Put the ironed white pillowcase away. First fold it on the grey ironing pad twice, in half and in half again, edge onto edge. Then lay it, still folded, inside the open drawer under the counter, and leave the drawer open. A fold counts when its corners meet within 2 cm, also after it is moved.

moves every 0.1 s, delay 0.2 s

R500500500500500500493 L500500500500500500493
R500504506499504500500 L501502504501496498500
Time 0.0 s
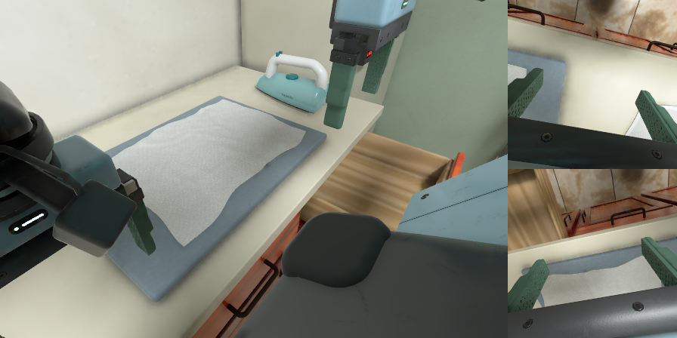C539 R532545329499600500439499421110e606509316 L464563277501600500440501420110e414520219 E448540

R500509517497510501486 L502505510502489496487
R499513524495514501500 L503508514503485495500
R499515526495516501493 L504508516503484494493
R499514525496516500500 L504508515503484494500
R500513524496515500493e496501505 L503507515504484494493
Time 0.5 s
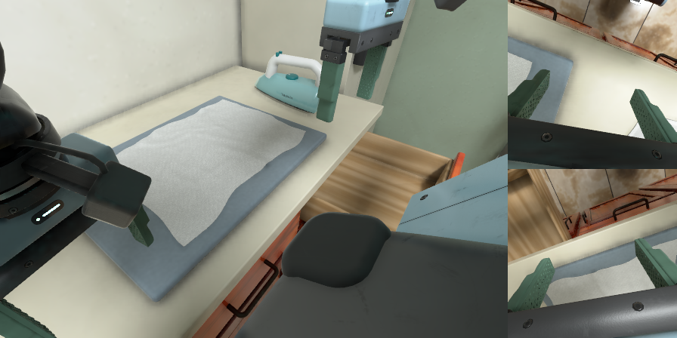C539 R532549336498600494428495431090e605511318 L465565281506600504454506412090e413521219 E448540

R500514524496515501500e496501505 L503507515504484494500
R499514525496516501493 L503507515504484494493
R499514525496516501500 L504508515504484494500
R499514525496515501493 L503508515503484494493
R499514525496515501500 L503507516503484494500
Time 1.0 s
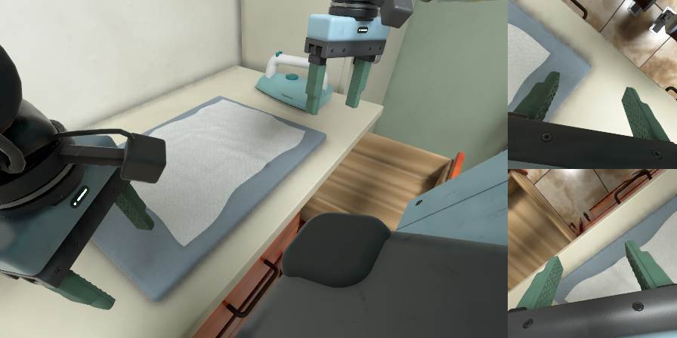C539 R531557349494599487411489456075e603512322 L467569289515598514483516403075e413525221 E448540

R498514525496515501493 L503507516504484494493
R499514525496515501500 L503508515504484494500
R499514524496515501495 L502508514503484494495e499503500
R499515524495516500500 L502508515503484493500e501502502
R499515525495515499495 L503509516502485492495e501505503
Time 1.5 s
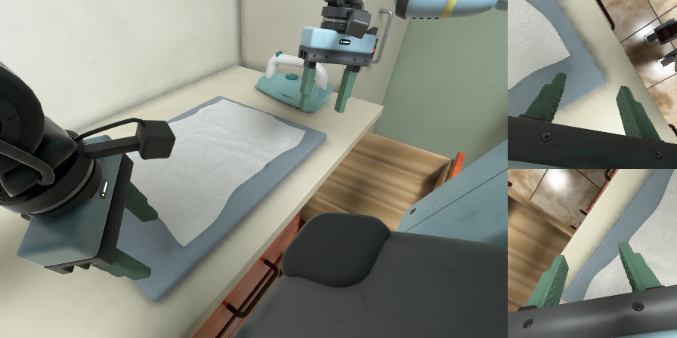C539 R530564363488597481403485484056e599516327 L468574298520595525515522404056e412529222 E448540

R498516526495515499500 L503510515501485492500e501510505
R498516526495515498496 L503509515500485491495e501511505
R499517526494515498500 L503510515500486490500
R499517525494515498495 L503511515500486491496
R499517526495515498500 L503510516500485491500
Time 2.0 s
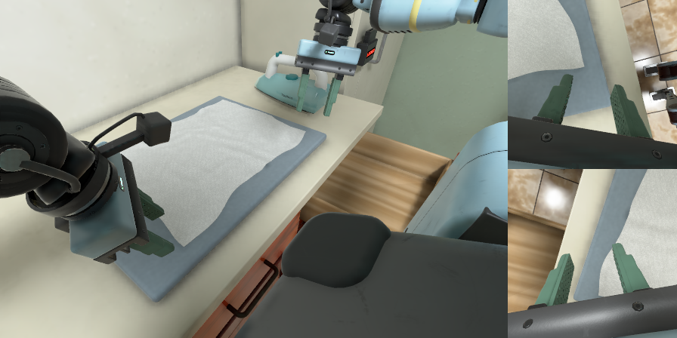C539 R530573377484596475402487514047e593518334 L470578306526591533545519413046e413532223 E448540

R498517526495514498495 L503511516500485491495
R498517525494515498500 L503511515500485491500
R498517525494515498495 L503511515500486491495
R498518526495515498500 L503511515500486490500
R498518526495515498500 L503511515500485490500
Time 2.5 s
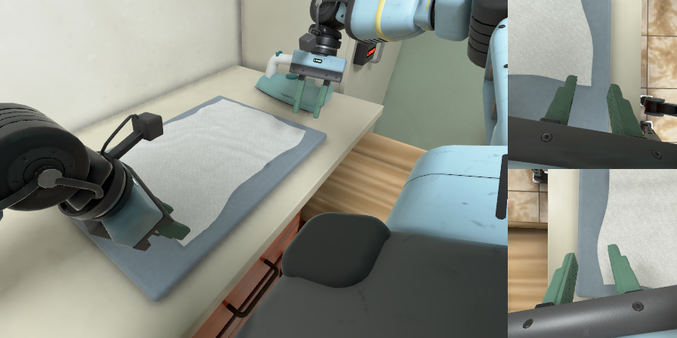C539 R529582390480593469409495542032e581521341 L471584314531586541570509429032e414538226 E448540

R499514518496511499500 L501507511500489493500
R499506508 L501503505
L500500501501499500500
hold
R500500500500500500497 L499500500500500500497
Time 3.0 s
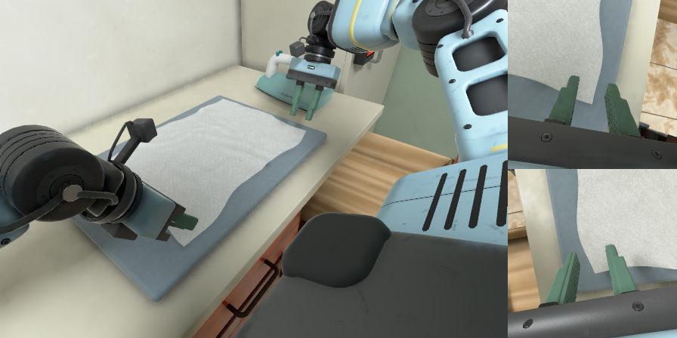C539 R528588400476591466418500558032e568525347 L472588320533582546582500442032e415543228 E448540

R501507502 L500506501
R503517504500500500497 L502516501
R503522504500499500500 L502522502500499500500
R502522504 L501522502
R501519503 L500518501
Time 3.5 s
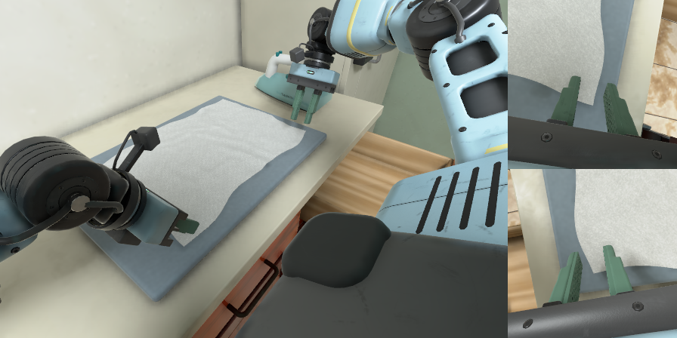C539 R529593401476591466418500558027e567527348 L472592320533582546582500442029e415544228 E448540

R501515501 L500515500500500500497
R501509500 L501510500500500500497
R500504500 L501506499500500500497
L501506499
hold
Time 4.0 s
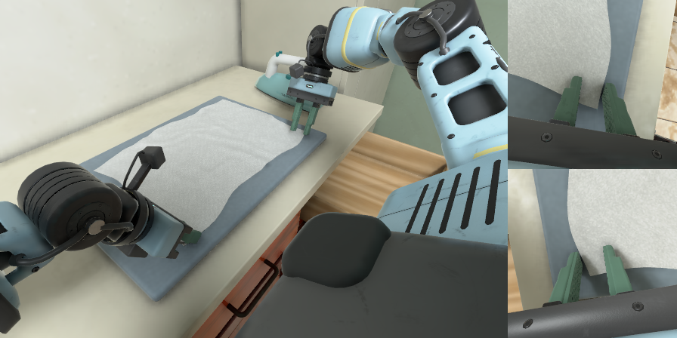C539 R530600402477591466418500557027e565531349 L472599321532582548582501443026e415549229 E448540

hold
hold
R500501501500500500493 L501506499498500500492
hold
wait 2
R500502500500500499490 L502505498498501500493
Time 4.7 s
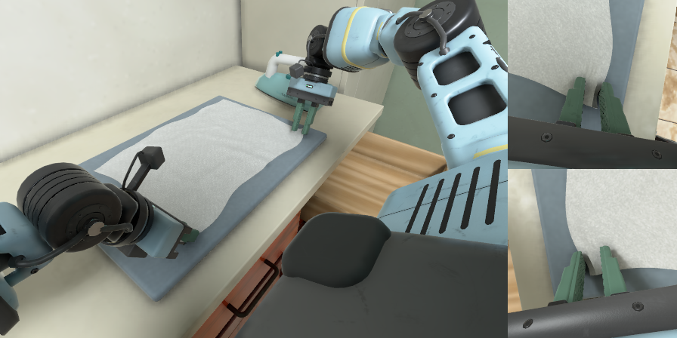C539 R530600402476591467418500557020e565531349 L472599321532582548583501444019e415548229 E448540

R500502500500500499490
R501502500500500500504
hold
hold
R500502500500500499493 L502504499499500499495
